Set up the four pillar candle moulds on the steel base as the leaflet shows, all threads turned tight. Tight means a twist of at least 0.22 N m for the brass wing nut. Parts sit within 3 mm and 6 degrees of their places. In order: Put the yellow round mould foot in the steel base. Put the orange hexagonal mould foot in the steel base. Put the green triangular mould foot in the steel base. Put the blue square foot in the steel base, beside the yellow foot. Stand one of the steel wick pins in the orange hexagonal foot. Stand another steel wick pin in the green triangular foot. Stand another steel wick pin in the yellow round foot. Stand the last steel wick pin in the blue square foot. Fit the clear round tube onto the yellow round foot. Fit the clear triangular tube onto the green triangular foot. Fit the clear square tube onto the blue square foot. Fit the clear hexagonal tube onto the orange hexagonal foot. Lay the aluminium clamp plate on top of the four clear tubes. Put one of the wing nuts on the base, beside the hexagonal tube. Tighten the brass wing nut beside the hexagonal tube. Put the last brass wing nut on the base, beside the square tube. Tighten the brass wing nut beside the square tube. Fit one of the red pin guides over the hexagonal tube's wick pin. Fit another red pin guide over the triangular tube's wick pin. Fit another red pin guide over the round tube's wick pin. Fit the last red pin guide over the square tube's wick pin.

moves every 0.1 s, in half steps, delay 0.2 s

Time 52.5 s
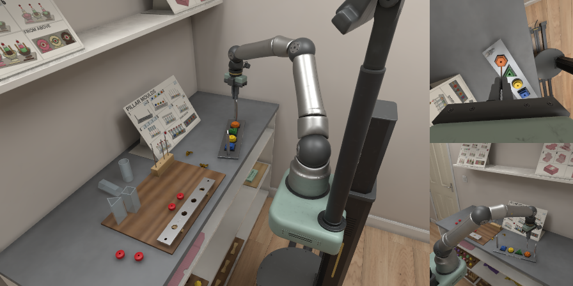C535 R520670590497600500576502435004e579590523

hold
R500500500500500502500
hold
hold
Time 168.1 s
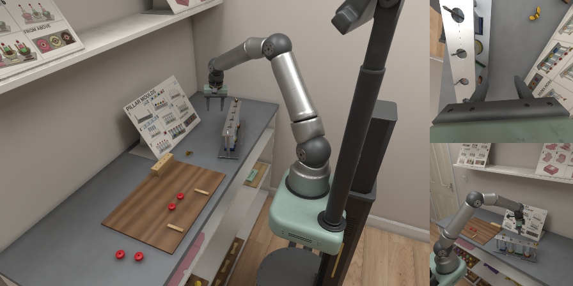C535 R489675567491599509401492490057e551579503

R441526434508464501500
R441528434510464501500
R443532434510464501500
R445538435510466501500
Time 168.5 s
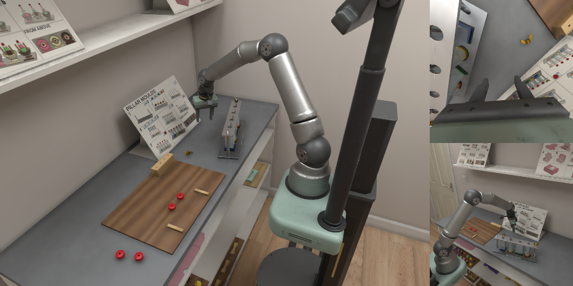C535 R474682551487598514409493459057e547578498

R445542437510466501500
R450550441510466499500
R454564446510468499500e458524500
R464566462508476499500
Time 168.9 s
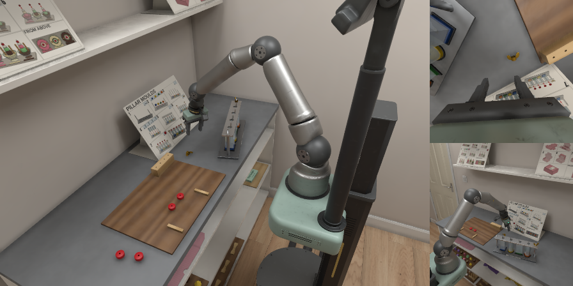C535 R463692538483597517423498437057e539580496

R482556478504486500500
R493536491
R500516498
hold
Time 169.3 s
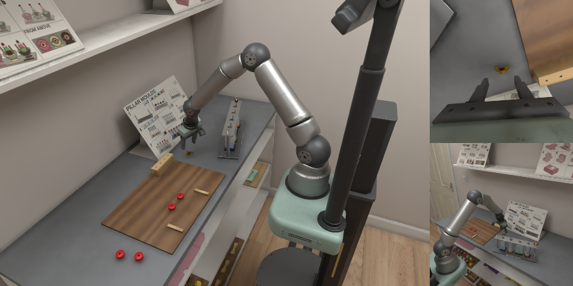C535 R459703533482597518429500430057e532585497

hold
hold
hold
R498524500500496500500
R498546500500494500500
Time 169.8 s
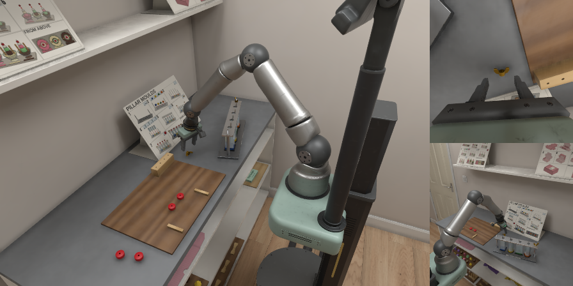C535 R459703533482597518429500430057e532585497

R498550500500496500500
R500538500
R500524500
hold
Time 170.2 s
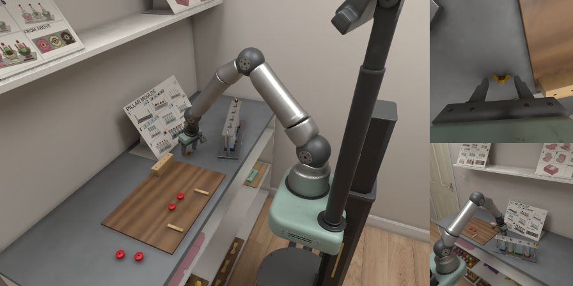C535 R458713533481597518431500428057e527590499

hold
R500500500500500500460
R500500500500500500460
R500500500500500500460
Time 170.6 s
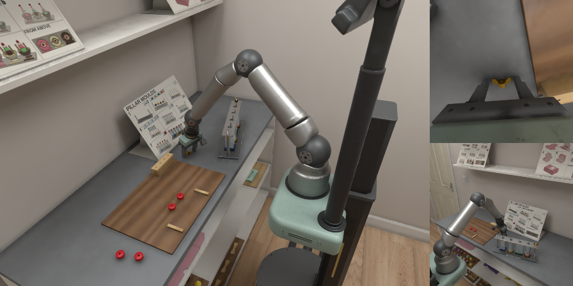C535 R458713533481597518431500428056e527591499

R500500500500500500490
R500500500500500500490
R500500500500500500490
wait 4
R502480500502498500500
R502460500504496496500
R506450499507490485500
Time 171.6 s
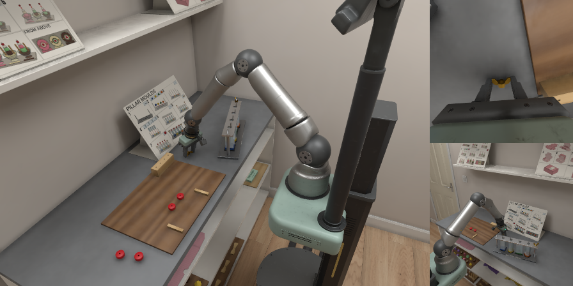C535 R458712533481596518431500427041e527590498

R508452501510484477500
R512454501513480472500
R514460501513480470500
R514464501511480471500
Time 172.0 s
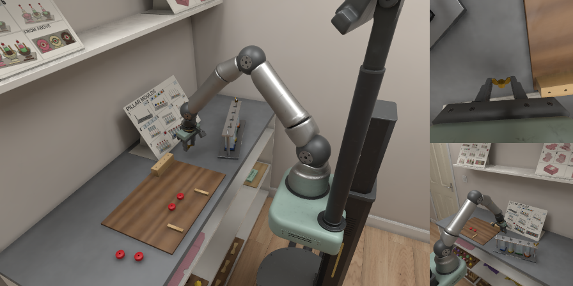C535 R460701533493597524441515421041e528586494

R516464500509480471500
R520464500509480471500
R522466500509480469500e495498492
R524466500507480467500
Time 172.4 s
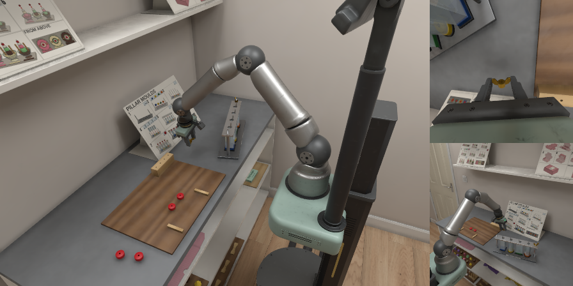C535 R465692533512594532462534414041e527585490

R526468499505480467500
R526468497505482469500
R528470495505482467500
R530470497505482467500
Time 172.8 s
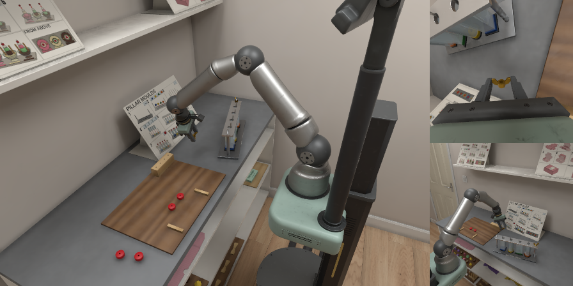C535 R470686533527589537481543412041e526584488

R532472497503482468500
R534472494500484466500
R534476494500484466500
R536478496500484466500
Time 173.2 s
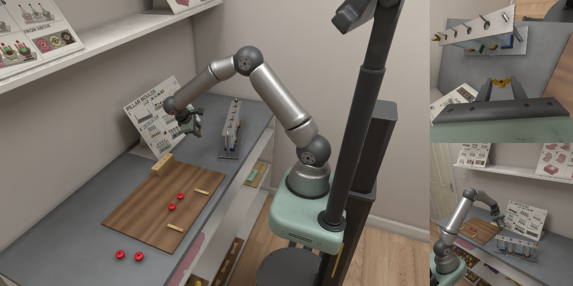C535 R478679532545578544508546411041e525584486

R538476494498486466500
R536478494498486466500
R536480494498486464500
R538480494496488464500
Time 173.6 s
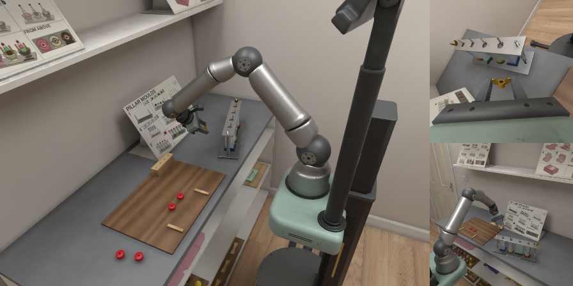C535 R485674531556567549527541413041e524584484

R538480494496490464500
R538480494496490464500
R537480492494490464500
R537480492494492464500
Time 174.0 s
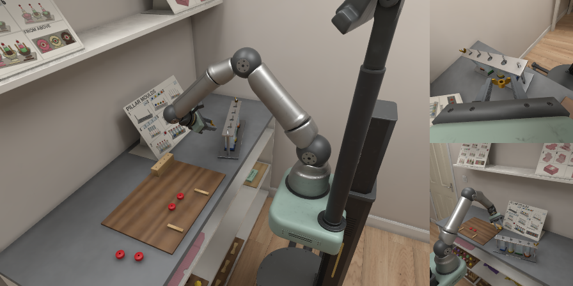C535 R494669529569550553546526415041e523584482

R537482492494494464500
R539484492492494465500
R541486492493494467500
R539496492495496474500
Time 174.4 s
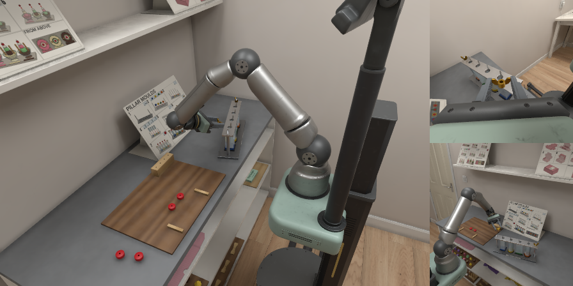C535 R501666527577535554554510417041e522584482

R532506495498498484500e501504508
R518506496
hold
hold
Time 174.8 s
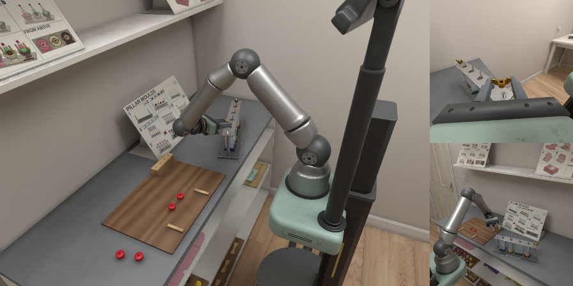C535 R508666526579526555557501418041e522585482

hold
hold
R500518500500502498500
R498534498500502496500
R498538498
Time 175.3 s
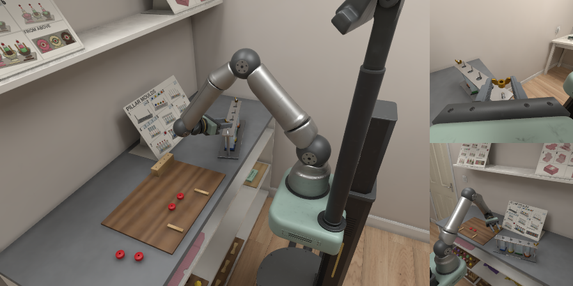C535 R508666526580526555557501418041e521586483

R500534500
R502530502
R500524500
R500514500
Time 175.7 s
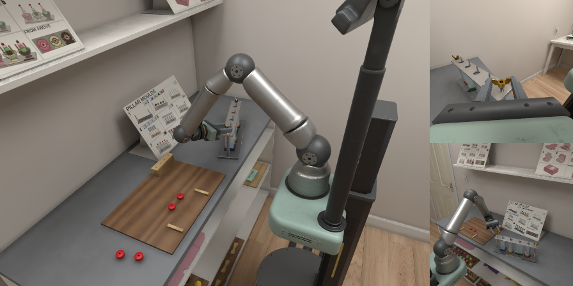C535 R508674526580524554556500417041e517590484

R500504500
hold
hold
R500504500500500500511
hold
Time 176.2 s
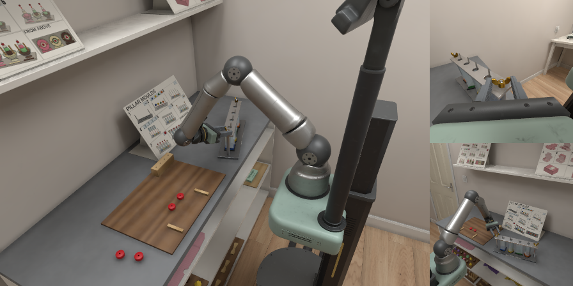C535 R508676526580524554556500417041e516591485

hold
hold
R498498498495500507500
R496500496486500520500
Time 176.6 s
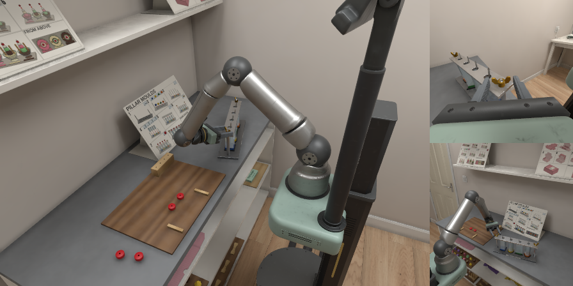C535 R508677526580524554556500417052e516592485

R496500496481500526500
R493500495481500528500
R491500495481500528500
R493498495481500530500
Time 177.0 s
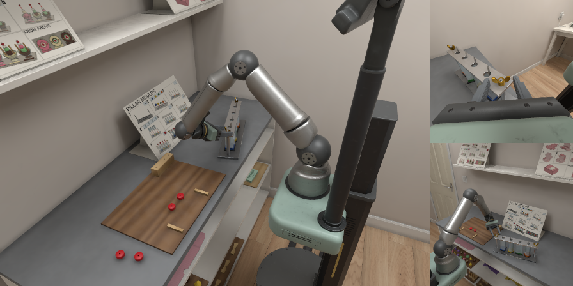C535 R507677525575544550556499417052e523585485

R494500497479500530500
R493500495479500528500
R493500495481500528500
R493500495481500528500
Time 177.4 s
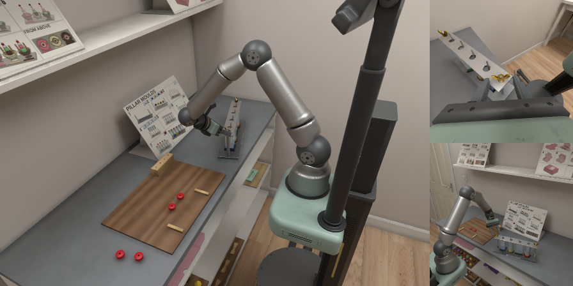C535 R505677524560568541556500417052e534577484

R494500497479502528500
R494500497479502528500
R493500495479500528500
R493500495481500528500
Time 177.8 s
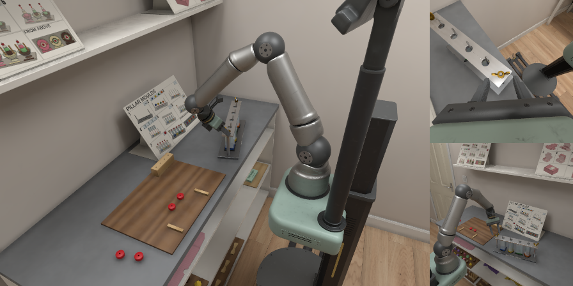C535 R503677523544585529556499417052e544572483

R494500497481500528500
R493500495479500528500
R493500495479500528500
R494500497481500530500
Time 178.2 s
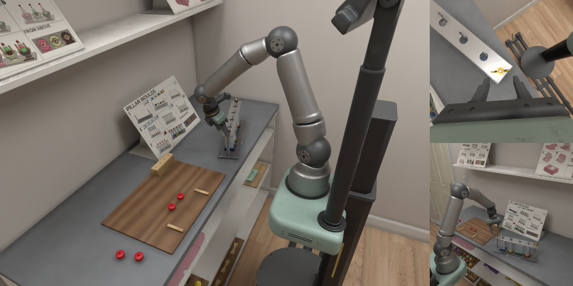C535 R502677522524596515556499417052e553568481

R498500498481500530460
R500500500479500528460
R500500500484500522460
R500500500493500511484
